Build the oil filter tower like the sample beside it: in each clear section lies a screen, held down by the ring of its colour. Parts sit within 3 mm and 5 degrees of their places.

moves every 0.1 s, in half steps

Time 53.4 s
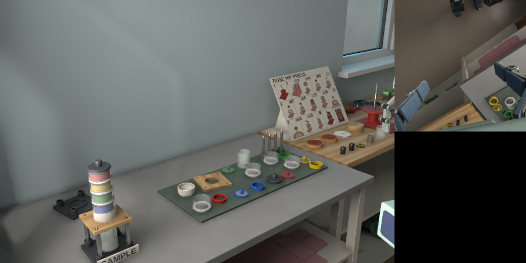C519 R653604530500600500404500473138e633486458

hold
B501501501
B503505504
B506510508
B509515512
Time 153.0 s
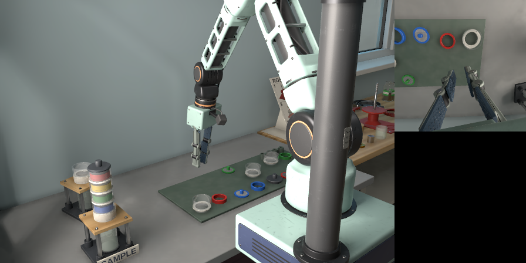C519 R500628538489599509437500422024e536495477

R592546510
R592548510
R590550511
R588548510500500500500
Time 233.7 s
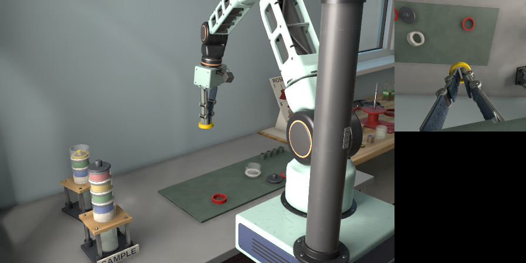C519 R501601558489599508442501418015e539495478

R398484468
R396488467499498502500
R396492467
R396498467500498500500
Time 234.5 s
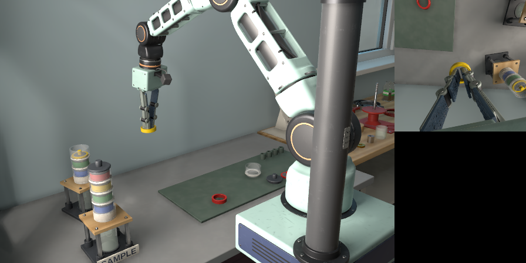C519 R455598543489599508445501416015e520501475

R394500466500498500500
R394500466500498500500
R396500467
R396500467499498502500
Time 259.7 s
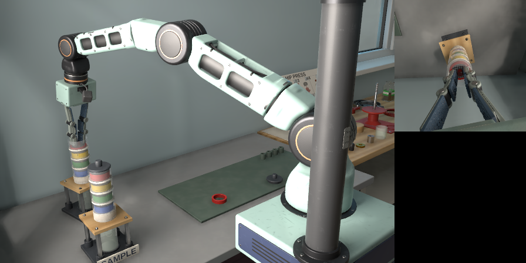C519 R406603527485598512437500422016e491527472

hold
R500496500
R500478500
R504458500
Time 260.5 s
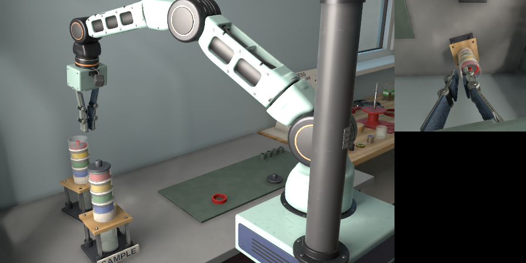C519 R418593528485598512437500422011e498515470

R610510505
R611512503
R608512504
R607514503499500497497
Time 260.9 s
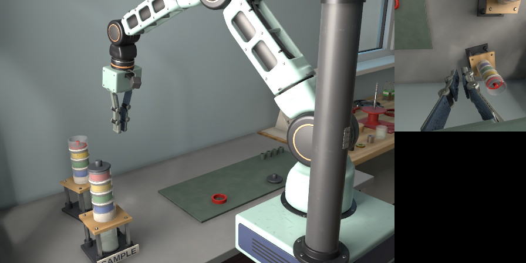C519 R441595529484598513437500422009e514499466

R607520503
R607526503
R601534505
R599542506498500499495
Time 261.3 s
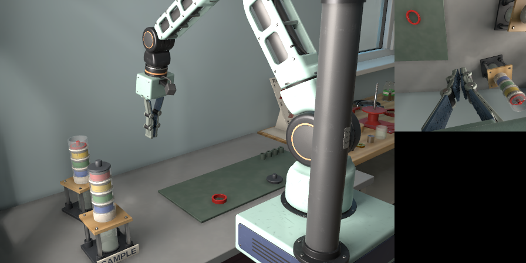C519 R464601530484598513437500422003e526492464

R595552504
R591558503
R584564504
R580570504
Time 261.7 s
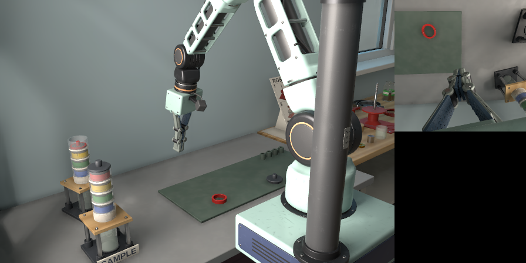C519 R484614531484598512437500422000e533490466

R577578505
R572578502
R572580502
R571580504
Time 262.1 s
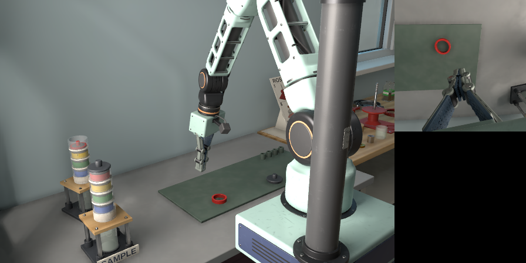C519 R500632532485598512437500422000e537493474

R569580503
R565578503
R547566502
R528550502
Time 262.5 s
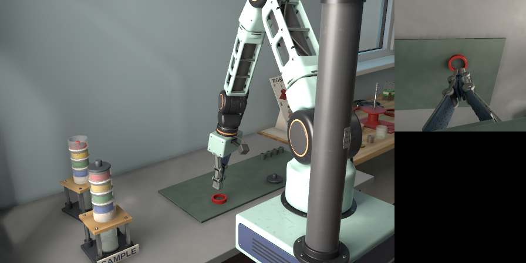C519 R511646533485598512437500422000e542501486

R512526499
R503508499
hold
hold
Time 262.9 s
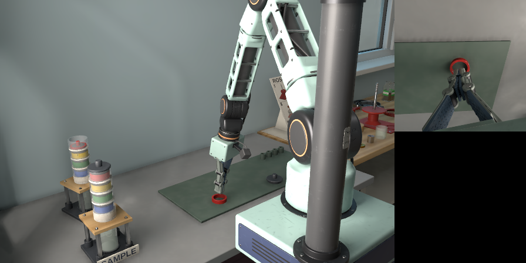C519 R513650533485598512437500422000e542503488

R500514500
R500528500
R499532502
R499524502
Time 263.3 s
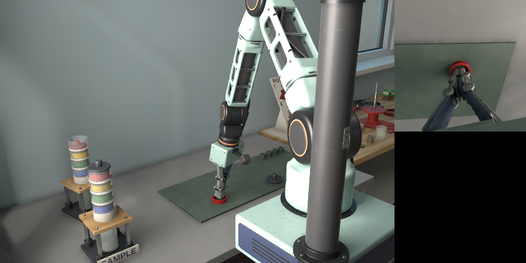C519 R513655533485598512437500422000e541506491

R500514500
R500506500500500500517
hold
hold
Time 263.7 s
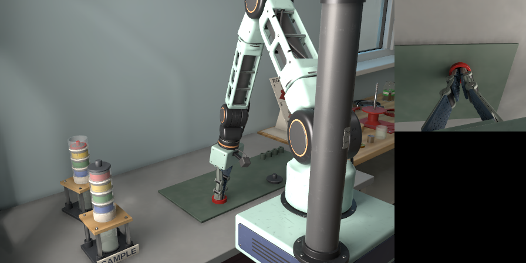C519 R513656533485598512437500422010e541507493

hold
hold
hold
R498478499
R492452498
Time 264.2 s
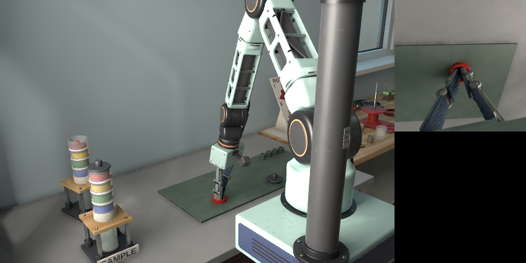C519 R513655533485598512437500422015e541506491

R472430498
R453420498
R436418499
R430422498
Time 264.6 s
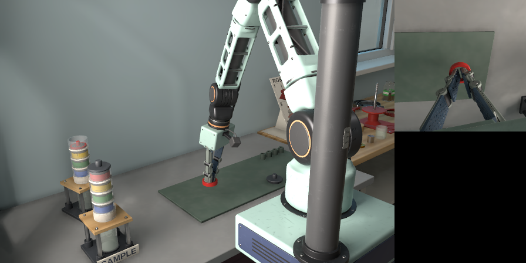C519 R503638532485598512437500423015e538497480

R428424498
R429424496
R427424495
R428424498
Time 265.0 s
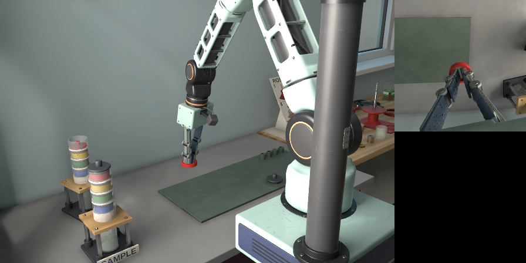C519 R490623531485598512437500422015e533492469

R428426498
R427426497
R422432497
R418438497
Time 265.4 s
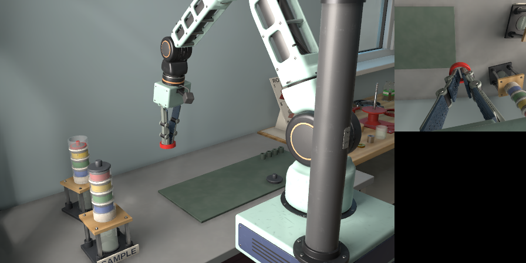C519 R471605531485598512437500422015e529490464

R411446496
R407454496
R402462497
R401470496
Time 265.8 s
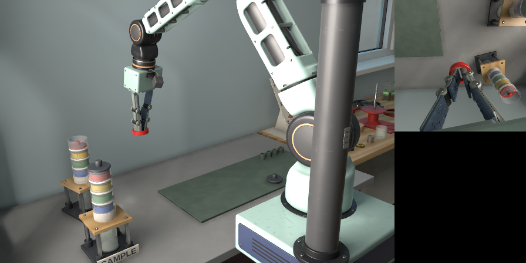C519 R451594530485598511437500422015e521494464

R399480495502500501500
R396488496
R394494495
R394498495
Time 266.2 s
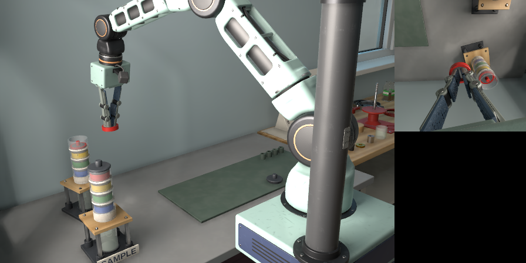C519 R429591528486598512437500422015e507505468

R393500497
R400502498
R428512498
R458520500
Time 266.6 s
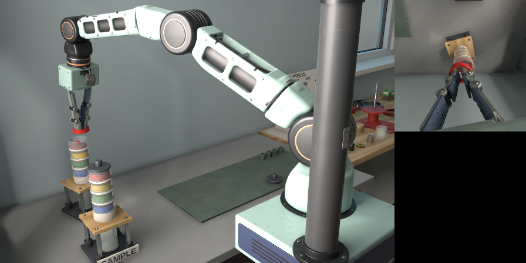C519 R409593527486598511437500422015e492524471

R481514502
R493508501
hold
R500500500
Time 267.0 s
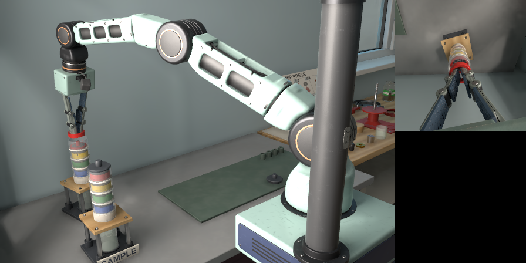C519 R406595527485598512437500422015e491527472

hold
hold
hold
R502508501
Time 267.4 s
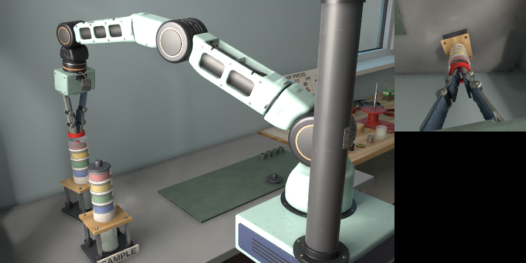C519 R406595527485598512437500422015e491526472

R502514501498500499500
R502516501
R500516500
R500516500
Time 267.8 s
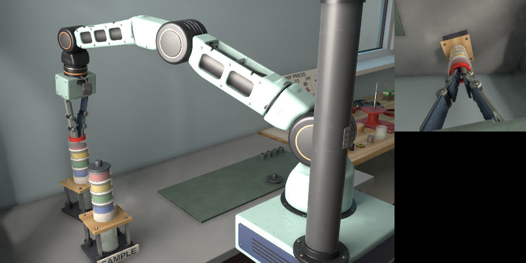C519 R406599527485598511437499422015e491527472

R500518500
hold
R500504500
R500500500
hold
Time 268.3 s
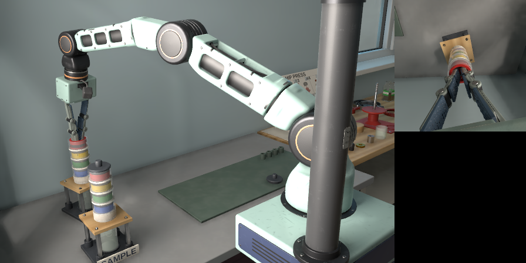C519 R406601527485598511437499422015e491527472

R500500500500500500491
R500500500500500500491
R500500500500500500492
R500500500500500500494
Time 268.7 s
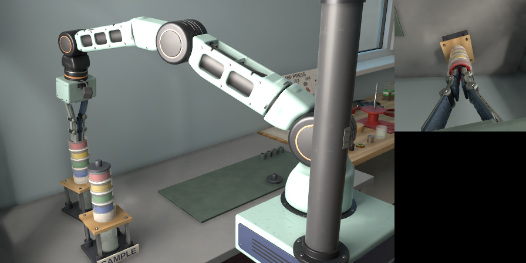C519 R407601527485598511437499422004e491527472

hold
hold
R500496500
R504476502
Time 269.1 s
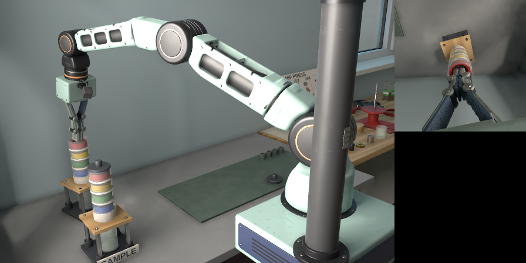C519 R407600527485598511437499422000e491527472

R514458504500500500510
R546472510500502500507
R580500517
R600518522500502500500
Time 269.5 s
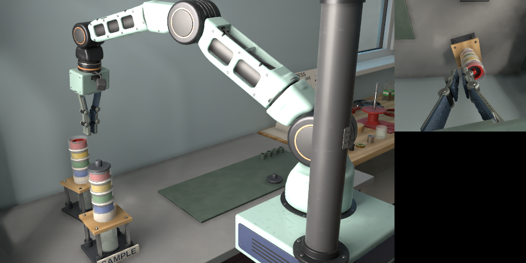C519 R419596530485598512436499423010e498517471

R602528523
R600532522500502500500
R600532522500502500500e549456494
R600532522500504500500
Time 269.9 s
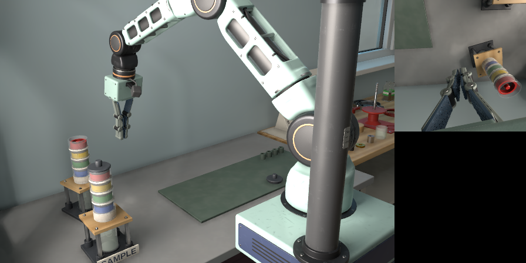C519 R441603535484598512435499424004e511504470

R599534524500504500506
R601534525
R600532522501502498508
R598532521
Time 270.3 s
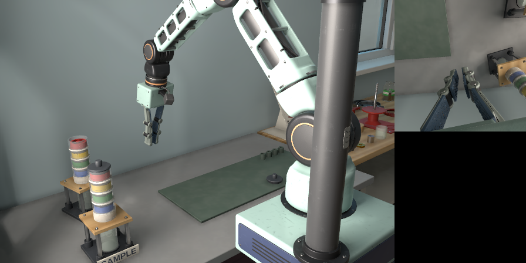C519 R463610541484598513433500425012e521498472

R598532521500502500500
R599532524500502500500
R599532524502502501504
R600532522
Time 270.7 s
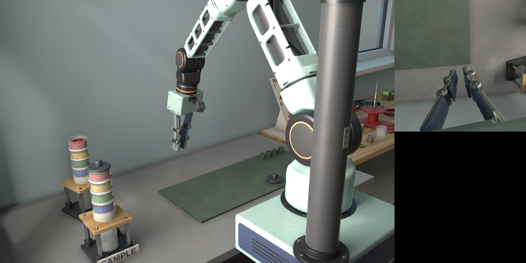C519 R484617546484598515432500426016e530496474

R600532522500504500500
R599532524
R597532523500502500503
R600534522500502500500
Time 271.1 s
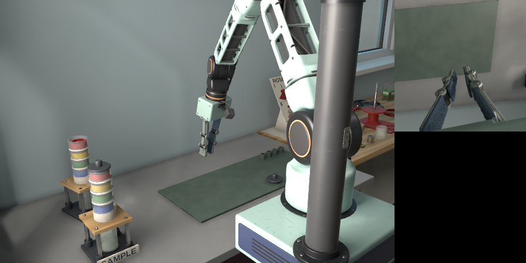C519 R506624551483597515431499428019e540496479

R600532522500504500500
R599532524
R601532525503502499504
R601534525502502501500
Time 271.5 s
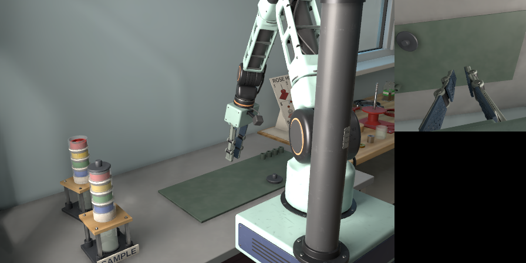C519 R526631556484597516430500429024e551498485

R597532523502502501500
R599532524
R597530523500502500504
R598532521500504500500
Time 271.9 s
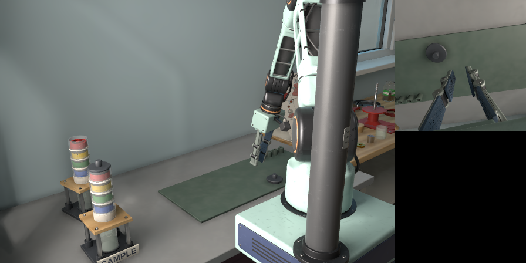C519 R550638561483597516428499430027e564503491

R592532521502504501500
R568532516
R540532510
R516522503
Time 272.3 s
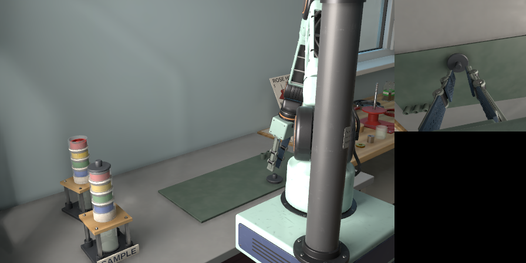C519 R563646564483597517428499431027e574509495

hold
hold
hold
R501512503
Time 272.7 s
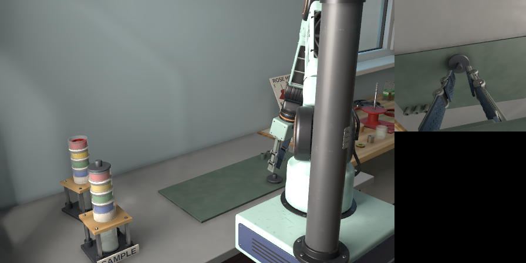C519 R563646564483597518428500431027e574510495

R501526503
R499530502
R500524500
R500516500
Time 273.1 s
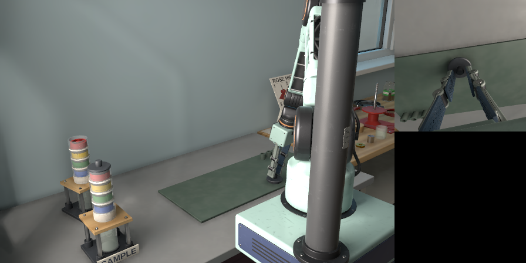C519 R563652565483597518427500431027e575514498

R500510500
hold
hold
R500500500500500500486
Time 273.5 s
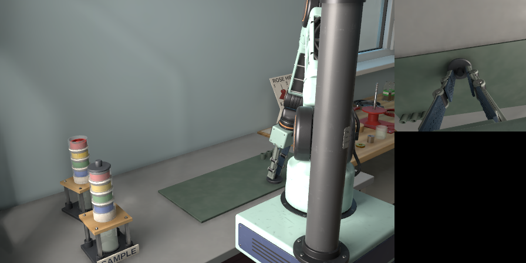C519 R563652565483597518427500431027e575514499

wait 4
R500500500500500500496
hold
hold
R498476499
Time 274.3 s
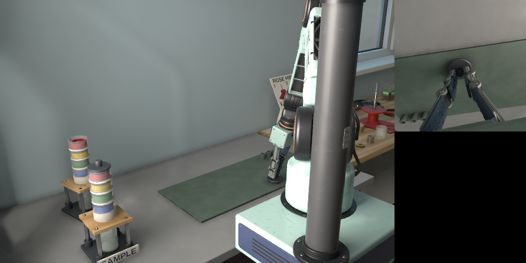C519 R563653565483597518427500431017e575514499

R490450498
R465432490
R439430485
R424432483500498500500
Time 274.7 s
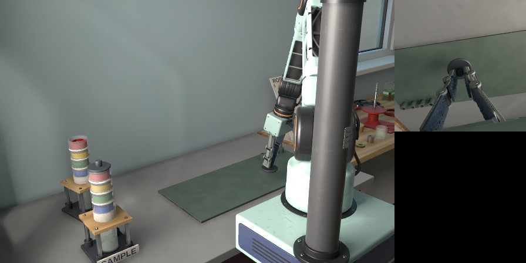C519 R556639563483597518427500431017e569505492

R419436480
R415438478498498499500
R414440480498498499500
R416440481500498500500
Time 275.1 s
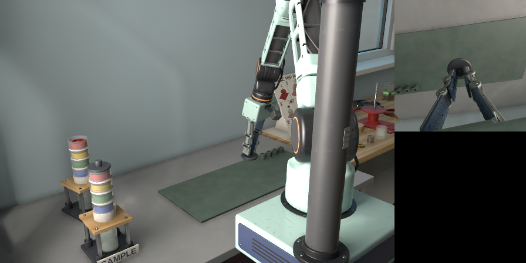C519 R537626558484597518429501430017e558496483

R416440481
R414440480499496502500
R414440480
R416438481
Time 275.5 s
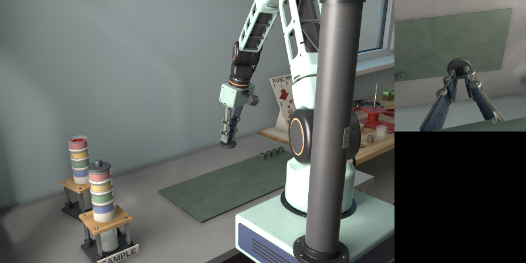C519 R519612554483597517430500429017e550491474

R414438480500498500500
R414442480
R412444481500498500500
R410450480
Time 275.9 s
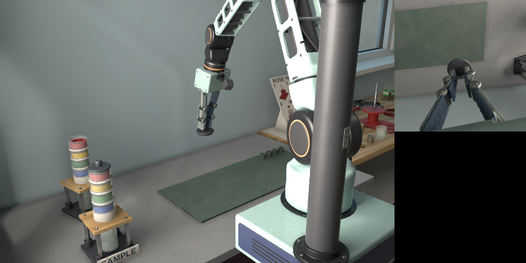C519 R500599550483597517431500428017e544488468

R406456479500496500500
R404462478
R403468477499498502500
R398476477499498502500
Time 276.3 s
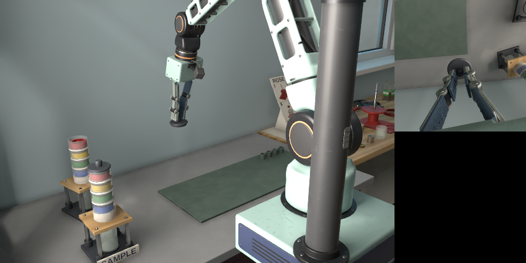C519 R482591545483597517432500427017e537489466

R396482476502496501500
R396488476
R396492476
R396498476499498502500
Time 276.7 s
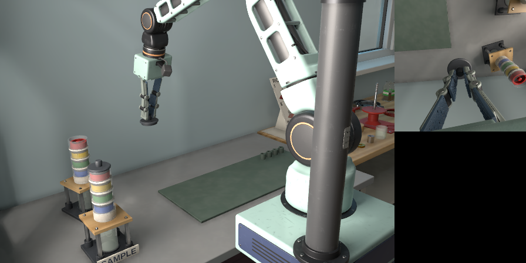C519 R456587539483597516433501425017e527493467

R396500476499496502500
R395500475
R395500475502498501500
R395500475502496501500
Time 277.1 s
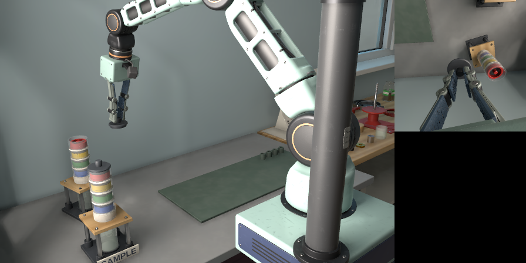C519 R433587534482597516435500424017e514501470

R396500476
R398500477499498502500
R404502478
R430512485501498503500
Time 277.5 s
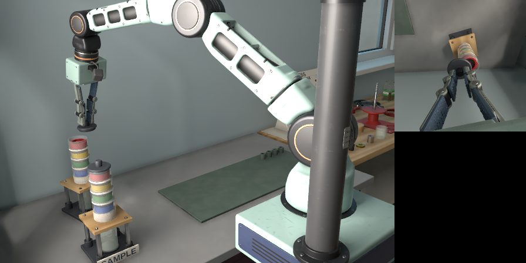C519 R411588528482597515436500423017e498516471

R461522493
R485516500
R497506501
R500502500
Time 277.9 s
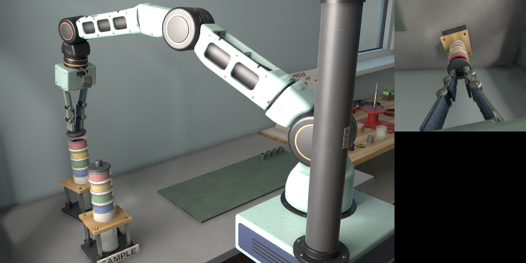C519 R406591527481597515437500423017e495520471

R500502500
hold
hold
hold
